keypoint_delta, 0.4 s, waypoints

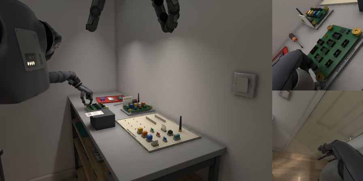R -9 -40 304, 0 100 0, 100 0 6, 96, tips 15 -12 123, 21 106 124, 4 106 125, -13 107 122, -28 104 102. L -346 372 1262, -1 100 -1, -99 -1 -13, 7, tips 16 -31 124, 15 -62 125, 7 -45 62, -10 -42 56, -22 -41 51. Base. Camera 414, 0 21 98, 100 0 0

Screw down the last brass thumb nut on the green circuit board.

R500500500 L500499499510501514492500488t500490496i502512497m500501501r500500500l500500500 B500500500
